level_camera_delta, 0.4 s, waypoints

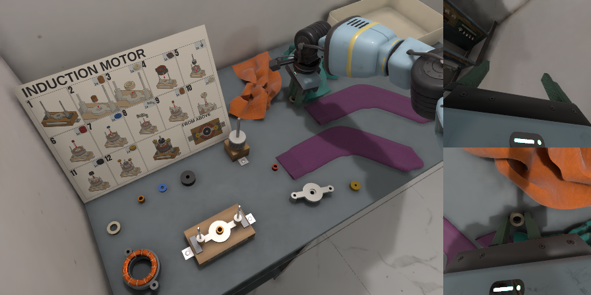R 221 671 613, -1 100 1, -31 -1 95, 31. L 169 856 -397, -60 76 25, -33 6 -94, 110. Base. Camera 1507, 0 84 54, 100 0 0

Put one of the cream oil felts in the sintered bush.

R500500500500500500495 L500500500 B500500500
